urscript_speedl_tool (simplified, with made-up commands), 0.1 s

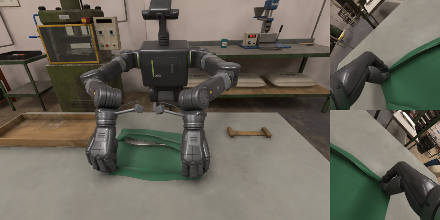R -178 414 375, 0 100 -1, -8 -1 -100, 0, tips 16 36 124, 21 48 125, 6 45 124, -13 47 122, -28 49 109. L 55 414 351, 0 100 -1, 8 1 100, 0, tips 16 -39 124, 22 -51 126, 3 -46 123, -12 -47 122, -27 -49 109. Base. Camera 1249, -1 49 87, 100 3 0

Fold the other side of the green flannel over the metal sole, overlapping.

right: speedl(in_tool([0.000, 0.002, -0.038, 0.00, 0.00, 0.00]), a=5)
right: rq_move(255)
right: set_thumb([0.000, 0.000, 0.000])
right: set_index([0.000, 0.000, 0.000])
right: set_middle([0.000, 0.000, 0.000])
right: set_ring([0.000, 0.000, 0.000])
right: set_little([0.000, 0.000, 0.000])
left: speedl(in_tool([-0.002, 0.008, -0.049, 0.00, 0.00, 0.00]), a=5)
left: rq_move(255)
left: set_thumb([0.000, 0.000, 0.000])
left: set_index([0.000, 0.000, 0.000])
left: set_middle([0.000, 0.000, 0.000])
left: set_ring([0.000, 0.000, 0.000])
left: set_little([0.000, 0.000, 0.000])
set_base([0.000, 0.000, 0.00])
